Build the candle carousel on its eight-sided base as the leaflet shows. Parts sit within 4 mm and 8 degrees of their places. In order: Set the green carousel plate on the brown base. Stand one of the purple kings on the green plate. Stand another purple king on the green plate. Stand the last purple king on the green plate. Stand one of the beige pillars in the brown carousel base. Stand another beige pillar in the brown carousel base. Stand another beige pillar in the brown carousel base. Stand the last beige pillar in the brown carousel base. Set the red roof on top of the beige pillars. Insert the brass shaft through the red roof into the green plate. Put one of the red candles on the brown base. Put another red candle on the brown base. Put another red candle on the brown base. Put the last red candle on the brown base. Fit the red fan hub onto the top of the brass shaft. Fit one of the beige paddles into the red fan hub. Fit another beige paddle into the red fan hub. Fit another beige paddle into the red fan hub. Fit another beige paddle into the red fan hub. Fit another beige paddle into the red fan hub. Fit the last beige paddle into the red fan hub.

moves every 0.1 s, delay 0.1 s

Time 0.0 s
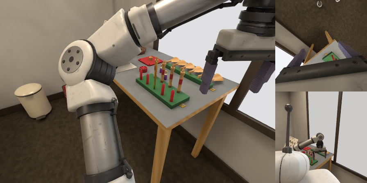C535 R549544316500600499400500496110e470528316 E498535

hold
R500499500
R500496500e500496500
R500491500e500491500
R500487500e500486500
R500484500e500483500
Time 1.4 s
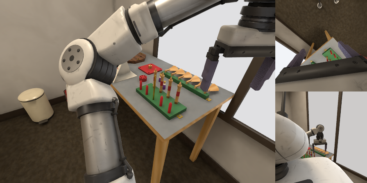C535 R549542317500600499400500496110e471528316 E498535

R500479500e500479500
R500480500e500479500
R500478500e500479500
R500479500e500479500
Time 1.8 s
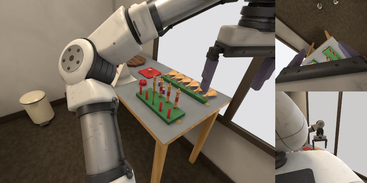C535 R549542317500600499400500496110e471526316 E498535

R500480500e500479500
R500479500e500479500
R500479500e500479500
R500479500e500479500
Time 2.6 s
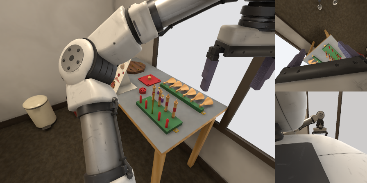C535 R549542317500600499400500496110e471527316 E498535

R500480500e500479500
R500480500e500479500
R500480500e500480501
R500479500e500479501
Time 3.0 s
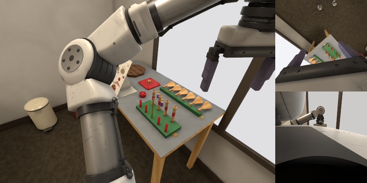C535 R549542316500600499400500496110e471527316 E498535

R500478500e500478500
R500478500e500478500
R500477500e500478500
R500478500e500478500
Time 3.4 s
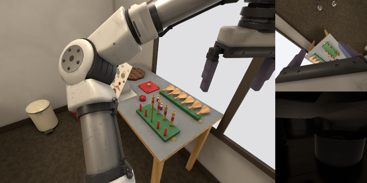C535 R549543317500600499400500496110e471528316 E498535

R500482500e499479500
R500486500e498482501
R500490500e499488501
R500495500e500494501
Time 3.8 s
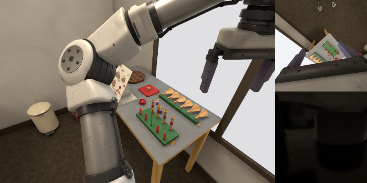C535 R549544316500600499400500496110e470528316 E498535

hold
hold
hold
hold
B501502499
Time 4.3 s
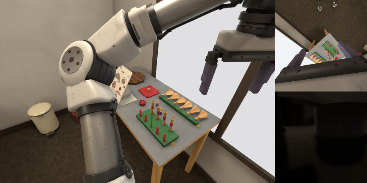C535 R549544316500600499400500496110e470529317 E498535

B502504498
B504506497
B505507496
B507509494
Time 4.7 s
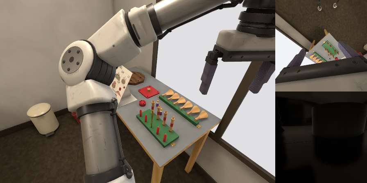C535 R549544316500600499400500496110e470529317 E498535

B508512493
B509514492
B510515491
B511517490
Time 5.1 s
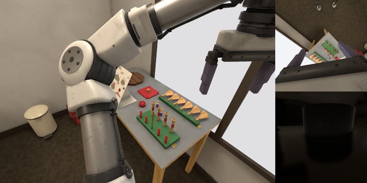C535 R549544316500600499400500496110e471528316 E498535

B512519489
B514521488
B515522487
B516524486
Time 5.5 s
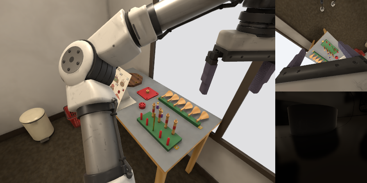C535 R549544316500600499400500496110e471529316 E498535

B517526484
B518528483
B519529483
B521530482
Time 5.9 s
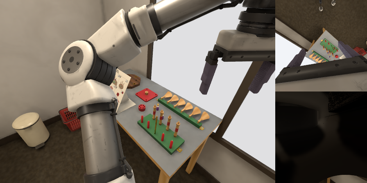C535 R549544316500600499400500496110e471528316 E498535

B522532481
B523533480
B523535480
B524536479
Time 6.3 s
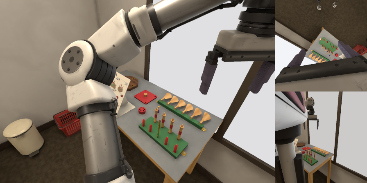C535 R549544316500600499400500496110e471528315 E498535

B525537478
B526538477
B527540476
B528541476
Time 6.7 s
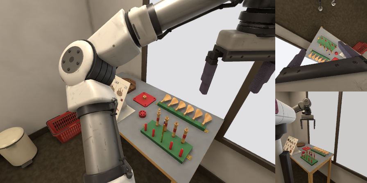C535 R549544316500600499400500496110e471528315 E498535

B528542476
B529542475
B530543474
B530544473
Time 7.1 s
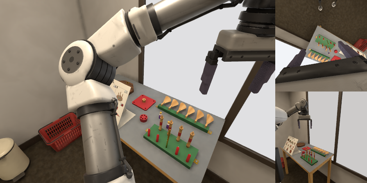C535 R549544316500600499400500496110e472528315 E498535

B530545473
B531546473
B532546473
B532547473
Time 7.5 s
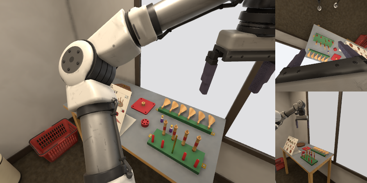C535 R549544316500600499400500496110e470528317 E498535

B532547472
B532547472
B532547472
B533547472
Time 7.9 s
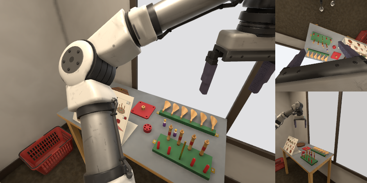C535 R549544316500600499400500496110e472528315 E498535

B533548471
B533548471
B532548472
B532547472
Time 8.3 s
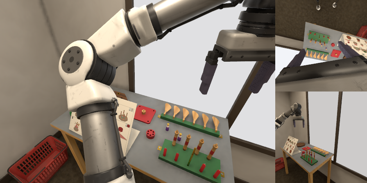C535 R549544316500600499400500496110e472528315 E498535

B532547472
B533547472
B532547472
B532546473
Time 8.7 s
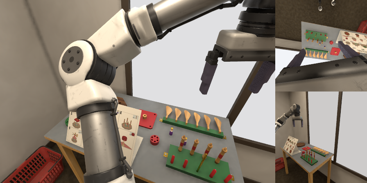C535 R549544316500600499400500496110e472528315 E498535

B531545473
B531545473
B530545473
B529544474
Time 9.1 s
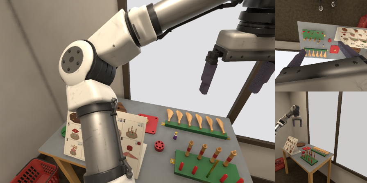C535 R549544316500600499400500496110e472528315 E498535

B529542475
B529541476
B528541476
B527540476
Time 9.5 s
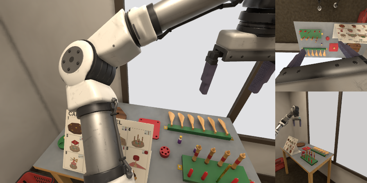C535 R549544316500600499400500496110e471528315 E498535

B526539477
B525538478
B524536479
B524535479
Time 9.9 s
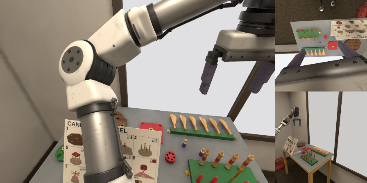C535 R549544316500600499400500496110e471528315 E498535

B523533480
B522532481
B520531482
B519530483
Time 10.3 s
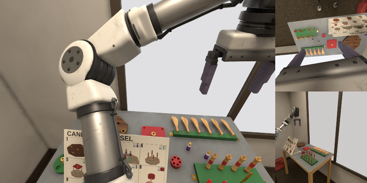C535 R549544316500600499400500496110e471528315 E498535

B519528483
B518526484
B516524485
B515522487
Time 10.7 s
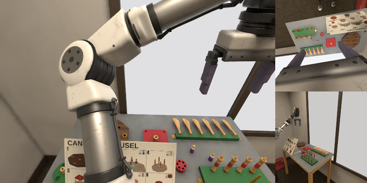C535 R549544316500600499400500496110e471528315 E498535

B514521488
B513520489
B511518490
B510515491
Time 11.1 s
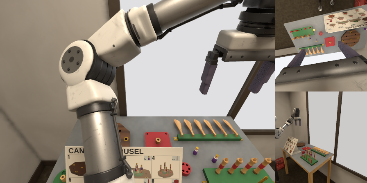C535 R549544316500600499400500496110e471528316 E498535

B509513492
B508512493
B507510494
B505508495
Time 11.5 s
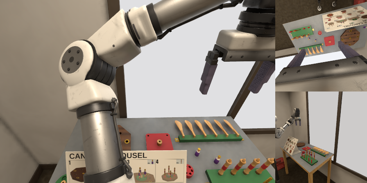C535 R549544316500600499400500496110e471528316 E498535

B504506496
B502504498
hold
hold
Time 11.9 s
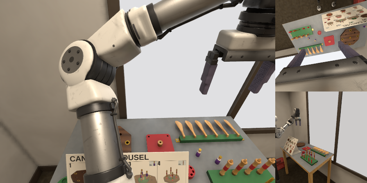C535 R549544316500600499400500496110e471528316 E498535

hold
hold
hold
E500503
E500521
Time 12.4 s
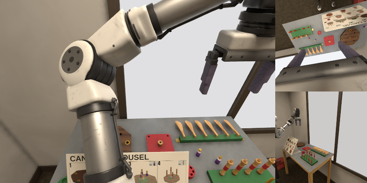C535 R549544316500600499400500496110e470528316 E498535

E500551
E500579
E500591
E501579
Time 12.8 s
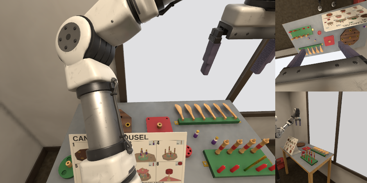C544 R549541318500600499400500496110e470525318 E498544

E501551
hold
hold
hold
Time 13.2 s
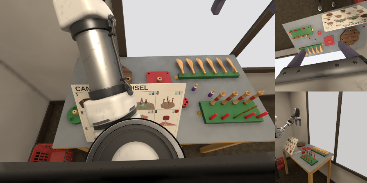C560 R549537322500600499400500497110e471521322 E498559

hold
hold
hold
R494507497500499500500
R486516494500497500460
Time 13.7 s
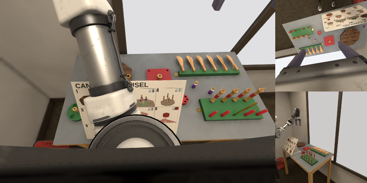C560 R549537322500600499400500497110e471521322 E498560

R474527498500489500460
R463535503500479500460
R454538507500467500460
R450537509500458500460
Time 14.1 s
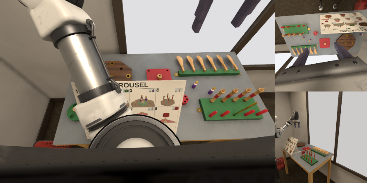C560 R537549321501600500403500475079e458526320 E498560

R448535510500453500500e444508459
R447533510500452500500e448506453
R446531510500451500500e454507450
R445530510500451500500e460508448
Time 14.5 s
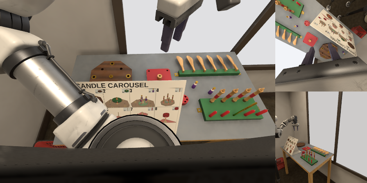C560 R515564325501600500440501420046e435531305 E498560

R444529509500452500500e466507446
R443528509500452500500
R443527508500451501500
R443526507500451501500
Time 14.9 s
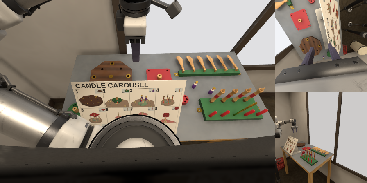C560 R492576329501600500507500400046e420534282 E498560

R442525505500452501500e484512456
R442525504501452500500e486519462
R442525504501452500500e490515463
R442525502500452501500
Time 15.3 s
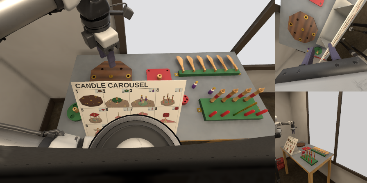C560 R468587331501600500570500429046e413539263 E498560

R442526499500452501500
R442527497500451501500
R444528495501451501500
R446530492501452501500
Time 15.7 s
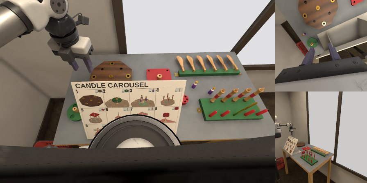C560 R447596331500600500599500483046e411541248 E498560

R450535488501452501500
R455540484500452500500
R464547481500452500500
R473552480501453501500
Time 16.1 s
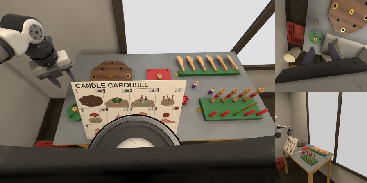C560 R424614325501600500581500558046e412543238 E498560

R483556482501461501500e497519487
R490556484500470501500e495523492
R496550488500482501500
R499541492500492501500
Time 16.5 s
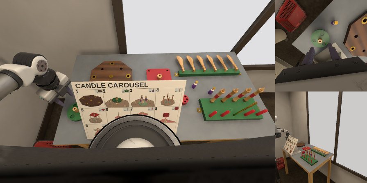C560 R418637318500600500541500591046e411551232 E498560

R501529495
R501520497
R500510499500500500500
R500503500
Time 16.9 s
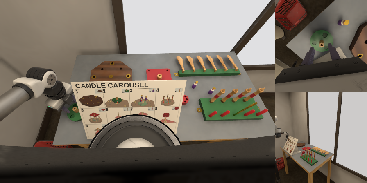C560 R418649316500600500538500593046e409557232 E498560

hold
hold
hold
R501507500
R503514500
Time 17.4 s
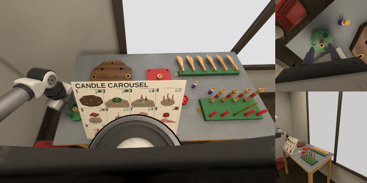C560 R418649316500600500538500593046e409557232 E498560

R502520500
R501521500
R500519500
R500514500
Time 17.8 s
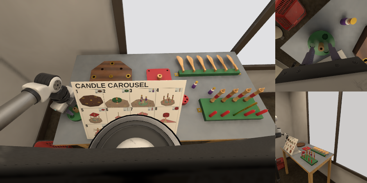C560 R419657316500600500538500593046e408561234 E498560

R500508500
hold
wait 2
R500499500500500500460
R500500500500500500460
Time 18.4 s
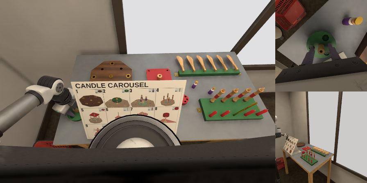C560 R419660316500600500538500593046e408564234 E498560

R500500500500500500460
R500500500500500500460
hold
hold
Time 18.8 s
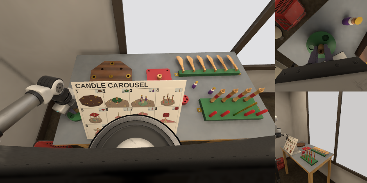C560 R419660316500600500538500593020e408564234 E498560

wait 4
R500492500
R500485500
R500479500
R500476502
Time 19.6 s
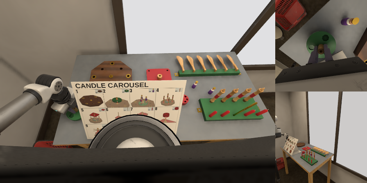C560 R419657316500600500538500593019e408562234 E498560

R502471510500498500500
R505468520500495500500
R510471536500491500500
R516479550501486500500
